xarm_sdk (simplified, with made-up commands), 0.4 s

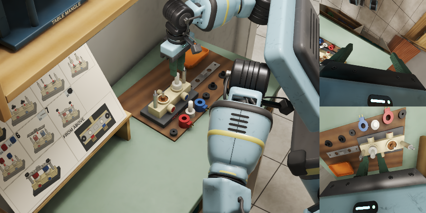R 565 -248 143, 0 1 -100, 40 92 0, 26. L 331 155 300, 0 0 -100, 0 100 0, 110. Base. Camera 320 846 1110, 19 -68 -71, -97 -26 -1
right.set_servo_cartesian([565.2, -248.3, 143.1, 179.8, -0.3, 156.3])
right.set_gripper_position(202)
left.set_servo_cartesian([331.1, 155.4, 300.5, -180.0, 0.0, 180.0])
left.set_gripper_position(850)
base.move(0.0, 0.0, 0.0)

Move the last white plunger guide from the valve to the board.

right.set_servo_cartesian([565.0, -247.9, 139.5, 179.8, -0.2, 156.3])
left.set_servo_cartesian([331.0, 155.4, 300.6, -180.0, 0.0, 180.0])
base.move(-0.1, -0.2, 0.0)
